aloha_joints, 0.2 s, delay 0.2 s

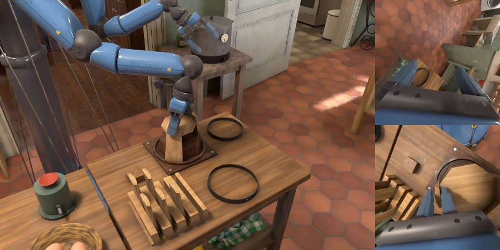R joints -12 33 54 -7 -102 8, 560 -140 140, -23 -16 -96, -8 99 -15, 22. L joints 10 -2 118 0 -71 -100, 558 303 281, 70 12 -71, 72 -5 70, 94. Torso joints 831. Base. Camera 864 -917 743, -25 78 -58, 95 30 -1
[0.183, -0.027, 2.060, 0.006, -1.247, -1.750, 1.00, -0.207, 0.576, 0.935, -0.114, -1.775, 0.137, 0.23, 0.831, 0.000, 0.000, 0.000]

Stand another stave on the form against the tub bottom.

[0.184, -0.028, 2.061, 0.007, -1.247, -1.751, 1.00, -0.210, 0.570, 0.982, -0.117, -1.814, 0.141, 0.23, 0.831, 0.000, 0.000, 0.000]
